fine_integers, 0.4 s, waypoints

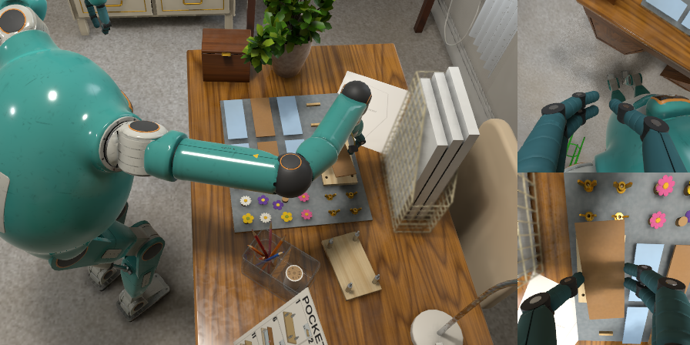R 541 -459 98, 0 0 -100, -84 55 0, 53, tips 0 -35 145, 12 35 146, -12 35 146. L 253 149 321, 0 1 -100, -26 -97 0, 14, tips 0 16 146, 12 -14 147, -12 -14 147. Base. Camera -246 -850 1271, 41 35 -84, 70 -71 5
54094,-45886,9842,-14893,27643,-14,5290,0,-3529,14529,1151,3455,14632,-1152,3488,14628,25295,14867,32072,-31103,4074,75,1351,0,1625,14563,1152,-1435,14659,-1152,-1436,14659,0,0,0

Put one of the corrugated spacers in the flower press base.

54105,-45874,9845,-14891,27648,-17,3755,0,-2124,14287,1152,2299,14478,-1152,2390,14479,25368,14762,32148,-31122,3987,61,1423,0,1713,14575,1151,-1549,14648,-1152,-1550,14647,-2621,-1983,30
